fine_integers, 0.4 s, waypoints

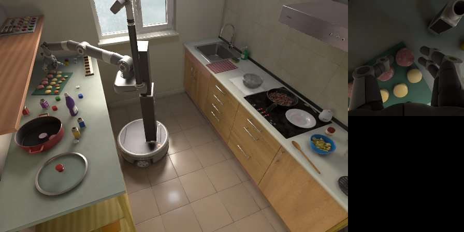R 882 -283 58, 30 -20 -93, -55 -84 0, 65, tips 0 -45 176, 30 43 178, 0 43 178, -30 125 157. Base. Camera -294 1589 1122, -3 -73 -68, -100 4 0
88189,-28275,5752,28597,-8554,5397,6496,0,-4524,17591,3034,4307,17815,0,4303,17816,-3034,12459,15708,0,0,0

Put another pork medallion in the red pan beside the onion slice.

88262,-28259,3389,28601,-8560,5381,6511,0,-4565,17595,3034,4257,17822,0,4315,17821,-3034,12428,15738,10,0,4
